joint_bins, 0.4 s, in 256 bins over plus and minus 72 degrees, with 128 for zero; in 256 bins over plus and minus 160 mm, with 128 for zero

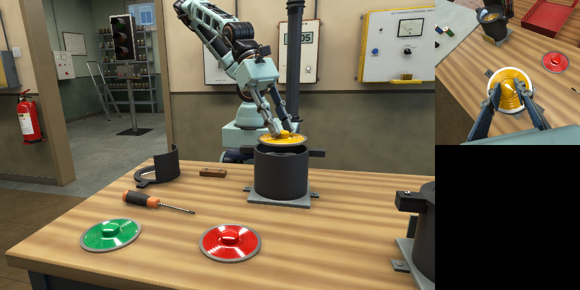R joints 87 40 113 139 -37 30 -4, 394 155 179, 34 47 -81, 80 -60 -1, 35. Torso joints 318. Camera 1094 252 341, -90 -34 -28, -34 94 -4

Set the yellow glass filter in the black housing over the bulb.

127 126 125 129 127 126 128 49 128
